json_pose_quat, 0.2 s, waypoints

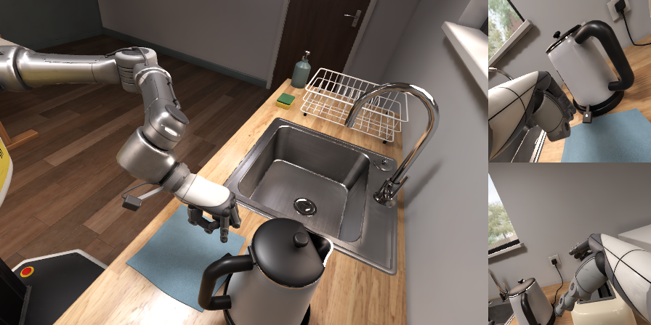R 338 -522 302, 87 26 -43, 42 -83 36, 104, tips 9 -10 133, 25 112 135, 7 113 135, -11 113 131. L 589 -298 91, 28 -24 -93, -79 49 -36, 0, tips 23 -48 87, 19 -52 135, 6 -47 80, -11 -43 71. Camera 456 -592 577, 34 68 -65, 93 -34 14
{"right": {"position": [0.338, -0.522, 0.302], "rotation": [0.033, 0.793, 0.289, 0.535], "gripper": 0.104, "thumb": [0.009, -0.010, 0.133], "index": [0.025, 0.112, 0.135], "middle": [0.007, 0.113, 0.135], "ring": [-0.011, 0.113, 0.131]}, "left": {"position": [0.589, -0.298, 0.091], "rotation": [0.067, -0.471, 0.862, -0.175], "gripper": 0.000, "thumb": [0.023, -0.048, 0.087], "index": [0.019, -0.052, 0.135], "middle": [0.006, -0.047, 0.080], "ring": [-0.011, -0.043, 0.071]}}

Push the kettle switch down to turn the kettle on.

{"right": {"rotation": [0.034, 0.793, 0.289, 0.535]}, "left": {"position": [0.572, -0.273, 0.132], "rotation": [0.067, -0.471, 0.862, -0.173], "thumb": [0.022, -0.048, 0.087], "middle": [0.006, -0.047, 0.081]}}
